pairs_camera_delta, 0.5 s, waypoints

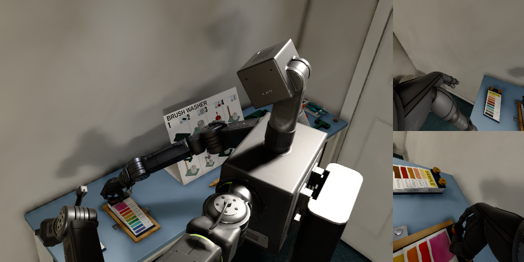R -313 261 1514, -9 81 58, -96 -22 17, 9, tips 13 24 91, 16 54 92, 5 37 59, -8 35 52, -18 34 47. L -337 249 1029, 7 34 94, 99 -9 -5, 81, tips 12 11 103, 20 -89 104, 5 -90 106, -8 -34 55, -18 -33 50. Base. Camera 1157, 8 -81 -58

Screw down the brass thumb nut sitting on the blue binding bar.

R: position x=+0 y=+0 z=+0 grip=+5 thumb thumb_x=-1 thumb_y=-3 thumb_z=-1 index index_x=+1 index_y=+4 index_z=-1 middle middle_x=+0 middle_y=+0 middle_z=-1 ring ring_x=+0 ring_y=+0 ring_z=+0 little little_x=+0 little_y=+0 little_z=-1 | L: position x=+0 y=+0 z=+0 thumb thumb_x=+0 thumb_y=-1 thumb_z=+0 index index_x=+0 index_y=+0 index_z=+0 middle middle_x=+0 middle_y=+0 middle_z=+0 ring ring_x=+0 ring_y=+0 ring_z=+0 little little_x=+0 little_y=+0 little_z=+0 | base forward=+0 left=+0 turn_left=+0.0
